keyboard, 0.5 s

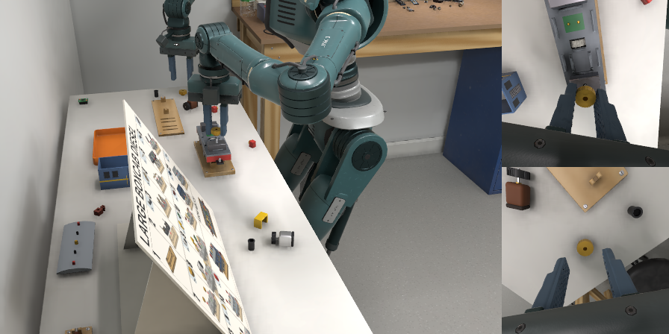R -208 576 1569, 0 100 0, -97 0 25, 42. L -76 531 1109, 0 100 0, 98 0 -17, 22. Base. Camera 1485, 0 49 87, 100 0 0

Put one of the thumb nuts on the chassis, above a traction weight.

L> a1 f9 s1 x22
